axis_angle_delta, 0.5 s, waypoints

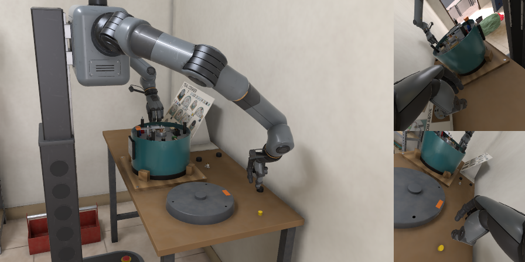R 516 -339 114, 0 0 -100, 12 99 0, 11, tips 17 27 124, 25 66 125, 6 44 75, -13 40 67. L 332 330 133, 0 0 -100, -17 99 0, 22, tips 17 -28 123, 25 -66 124, 6 -66 124, -13 -41 67. Base. Camera -116 -1300 682, 36 87 -33, 93 -37 5

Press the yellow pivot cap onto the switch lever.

right position: 2.0 -3.8 -4.7; rotation: -0.02 -0.02 -1.00 16.4; thumb: 0.0 -0.1 0.0; index: 0.1 0.1 0.0; middle: 0.0 0.0 0.0; ring: 0.0 0.0 0.0
left position: 0.0 0.0 0.0; gripper: 2.2; thumb: 0.0 0.0 0.0; index: 0.0 0.0 0.0; middle: 0.0 0.0 0.0; ring: 0.0 0.0 0.0
base: 0.0 0.0 0.0
